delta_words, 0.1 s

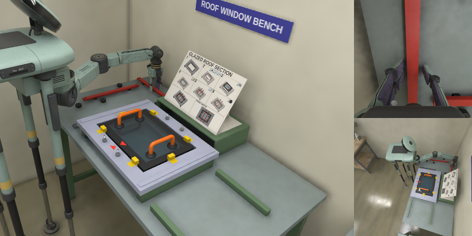R -69 925 1824, 0 100 0, -78 0 -63, 45. Base. Camera 953, 5 53 85, 100 -8 0

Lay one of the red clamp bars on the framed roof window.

R close 31 B500500500
